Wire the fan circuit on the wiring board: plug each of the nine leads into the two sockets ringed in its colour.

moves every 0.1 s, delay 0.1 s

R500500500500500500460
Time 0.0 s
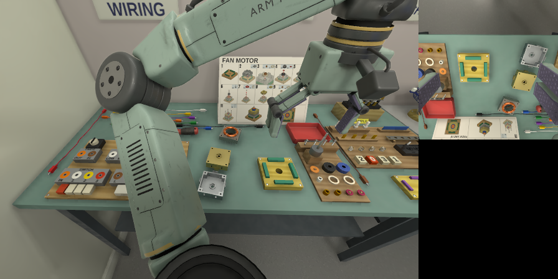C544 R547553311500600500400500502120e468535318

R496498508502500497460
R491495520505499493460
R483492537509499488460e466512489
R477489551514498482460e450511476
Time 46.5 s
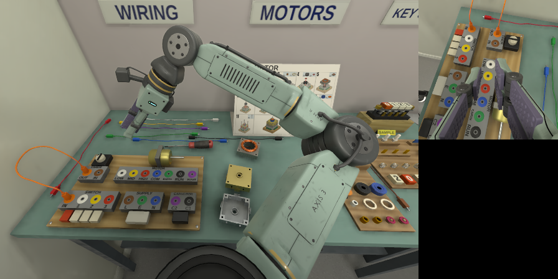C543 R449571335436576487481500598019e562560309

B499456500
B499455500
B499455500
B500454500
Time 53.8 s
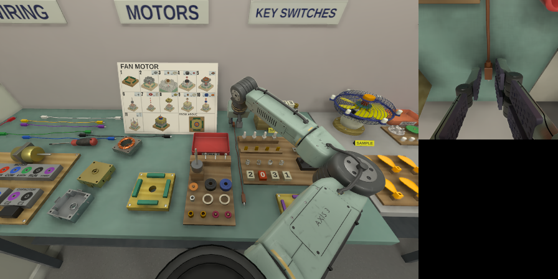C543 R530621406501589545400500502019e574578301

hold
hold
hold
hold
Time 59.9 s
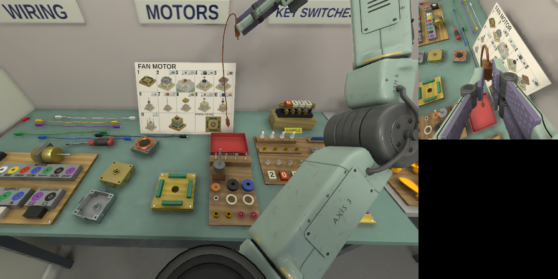C544 R523521381428563528536500593010e566547301

B500536500
B500538500
B500540499
B500541499
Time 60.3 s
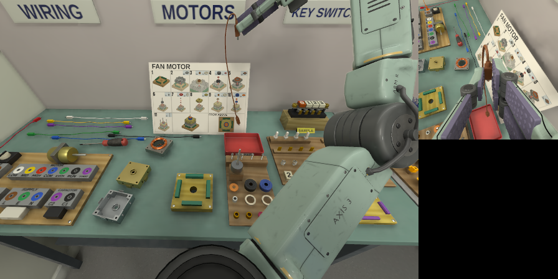C544 R523521381428563528536500593010e566547301

B500543500
B500544500
B501545500
B501546500
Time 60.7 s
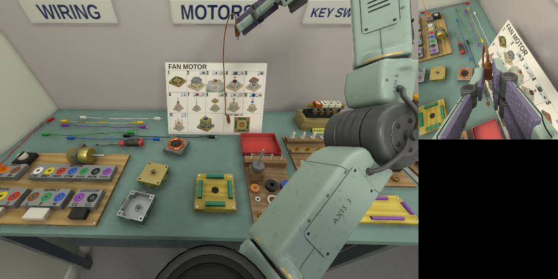C544 R523521381428563528536500593010e566547301

B500547500
B500547500
B500547500
B500547500
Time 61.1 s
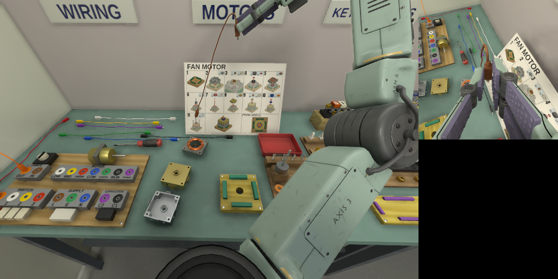C543 R523521381428563528536500593010e566547301

B500547500
B500548500
B500547500
B500545500
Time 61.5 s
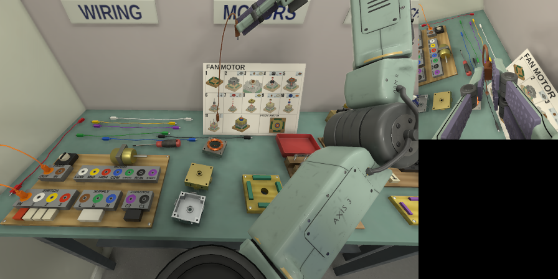C543 R523521381428563528536500593010e566547301

B500545499
B500543499
B500542500
B500541500
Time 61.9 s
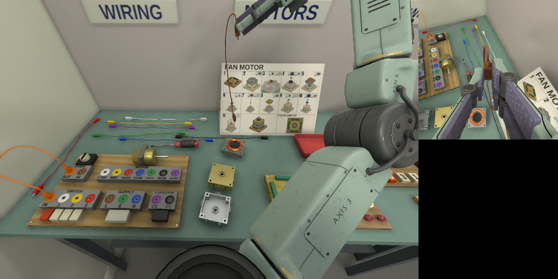C544 R523521381428563528536500593010e566547301

B500540500
B500538500
B500537500
B500534500
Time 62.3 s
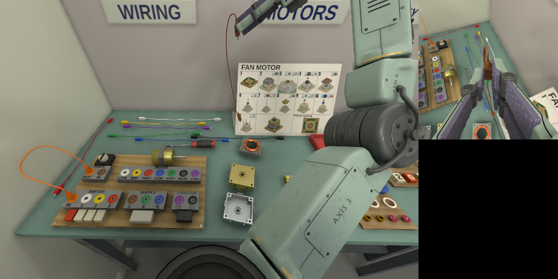C544 R523521381428563528536500593010e566547301

B500532500
B500530500
B500527500
B500525500
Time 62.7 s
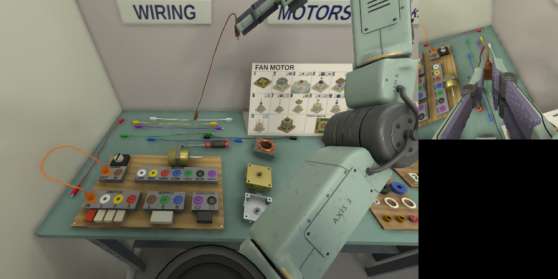C544 R523521381428563528536500593010e566547301

B500522500
B500520500
B500518500
B500515500
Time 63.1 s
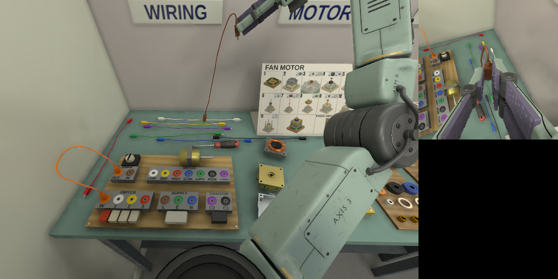C544 R523521381428563528536500593010e566547301

B500511500
B500508500
R501500500500500501500 B500505500
hold
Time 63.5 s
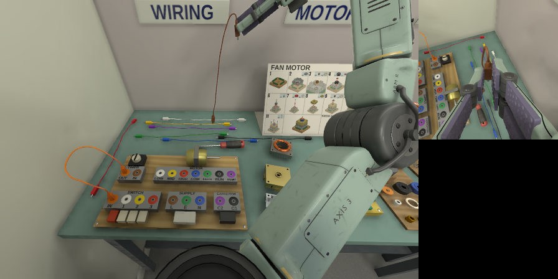C544 R523521381428563528536500593010e566547301

hold
hold
hold
hold
